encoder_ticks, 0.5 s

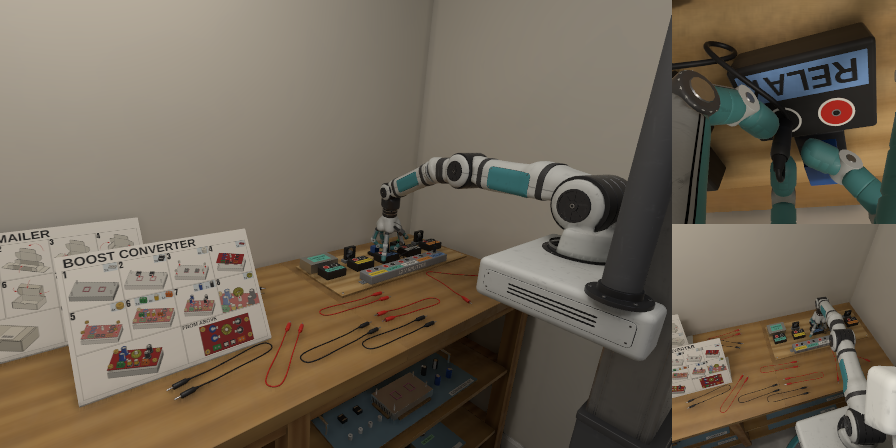R joints 13 81 34 -6 58 -30, 805 -195 53, 10 -12 -99, 94 35 5, 23, tips 0 -20 133, 110 -36 132, 12 16 132, -11 15 131, -113 -37 129. Torso joints 814. Base. Camera -198 864 570, 76 -59 -28, -60 -80 4
2196,2969,2435,1978,2711,1705,23,0,-20,133,110,-36,132,12,16,132,-11,15,131,-113,-37,129,814,0,0,2048

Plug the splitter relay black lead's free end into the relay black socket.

2196,2975,2427,1978,2713,1704,15,0,-15,133,113,-36,128,10,13,132,-9,13,133,-113,-36,129,814,0,0,2048
